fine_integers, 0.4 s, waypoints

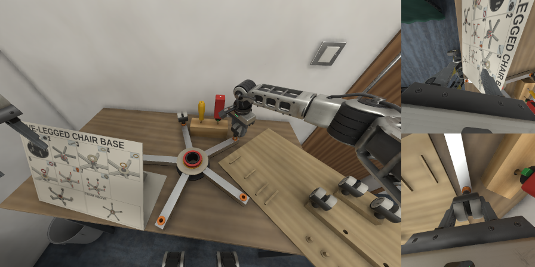R 565 -175 91, 7 -10 -99, 84 54 0, 49. L 271 362 307, -1 -1 -100, 91 -40 0, 62. Base. Head 0 46. Camera 120 0 529, 69 0 -72, 0 -100 0
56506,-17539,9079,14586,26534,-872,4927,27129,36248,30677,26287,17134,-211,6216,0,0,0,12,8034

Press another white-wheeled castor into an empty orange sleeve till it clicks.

56933,-18159,8422,15099,27427,119,3942,27140,36237,30678,26289,17133,-210,6217,-8,0,-1,11,8031
